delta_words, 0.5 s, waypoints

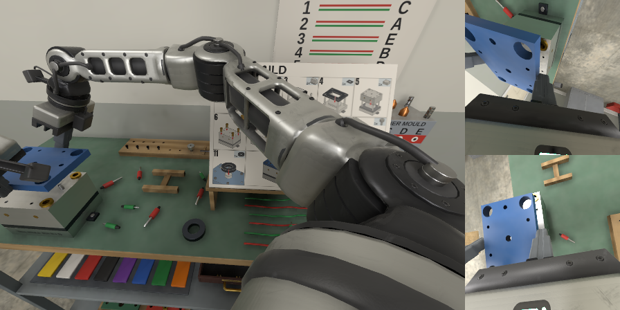R -414 256 384, -52 85 -7, 1 9 100, 0. L -426 259 243, -47 81 34, -22 27 -94, 0. Base. Head -54 36. Camera 444, 0 59 80, 100 0 0

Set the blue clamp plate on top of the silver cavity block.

R left 44 down 36 away 2 tipnear 1 ccw 1 tipleft 1 L left 42 down 36 away 12 tipaway 1 cw 1 open 5 B500500500
